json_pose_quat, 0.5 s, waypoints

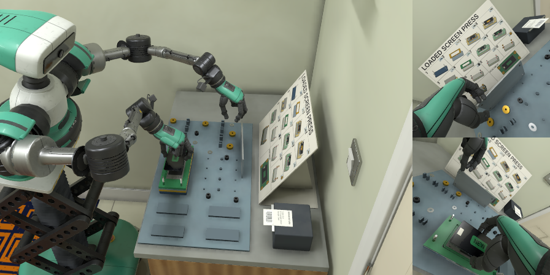R 450 61 95, 0 -2 -100, 100 -2 0, 57, tips 15 10 125, 24 82 126, 7 82 126, -10 42 59, -22 41 54. L 631 225 143, 0 -1 -100, -99 17 0, 23, tips 15 -28 125, 24 -66 126, 6 -66 126, -10 -40 66, -22 -39 60. Base. Camera 680 -966 1080, -9 75 -66, 99 10 -2
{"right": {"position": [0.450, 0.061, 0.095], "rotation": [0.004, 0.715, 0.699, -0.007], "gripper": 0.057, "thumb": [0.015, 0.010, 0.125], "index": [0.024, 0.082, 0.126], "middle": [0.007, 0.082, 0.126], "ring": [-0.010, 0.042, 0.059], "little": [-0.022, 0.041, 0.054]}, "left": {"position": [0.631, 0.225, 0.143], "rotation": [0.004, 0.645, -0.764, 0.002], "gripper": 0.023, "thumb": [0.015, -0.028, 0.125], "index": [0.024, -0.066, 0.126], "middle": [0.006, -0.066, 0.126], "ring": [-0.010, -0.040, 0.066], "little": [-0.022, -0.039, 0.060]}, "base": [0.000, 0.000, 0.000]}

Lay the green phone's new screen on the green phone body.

{"right": {"position": [0.450, 0.062, 0.069], "rotation": [0.002, 0.707, 0.707, -0.006], "gripper": 0.042, "thumb": [0.015, 0.016, 0.124], "index": [0.023, 0.079, 0.126], "middle": [0.007, 0.079, 0.125], "little": [-0.021, 0.041, 0.054]}, "left": {"position": [0.631, 0.225, 0.142], "index": [0.024, -0.065, 0.126], "ring": [-0.010, -0.040, 0.065], "little": [-0.021, -0.039, 0.060]}}
